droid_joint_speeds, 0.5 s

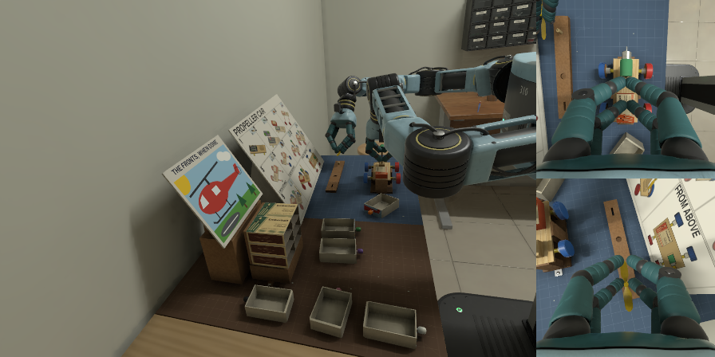R joints 77 53 -72 88 -71 70 -138, 553 -163 75, 13 61 -78, 98 -21 0, 2, tips 19 -10 131, 19 9 131, -19 11 132, -19 -10 132. L joints 84 26 -75 107 -88 79 -100, 413 -47 99, 0 -42 -91, -100 0 0, 0, tips 18 6 130, 19 -7 131, -19 -5 130, -19 8 131. Torso joints 564. Base. Camera 407 847 450, 35 -84 -41, -94 -32 -14

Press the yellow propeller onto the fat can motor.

[0.51, -0.28, -0.22, 0.23, -0.50, 0.72, 2.13, 0.98, 0.000, 0.000, 0.000, 0.000, 0.000, 0.000, 0.000, -0.003, -0.002, 0.000, 0.001, -0.002, 0.00, 0.00, 0.00, -0.01, 0.00, 0.00, 0.00, 1.00, 0.000, 0.000, 0.000, 0.000, 0.000, 0.000, 0.000, 0.000, 0.000, 0.000, 0.000, 0.000, 0.000, 0.000, 0.000, 0.000]
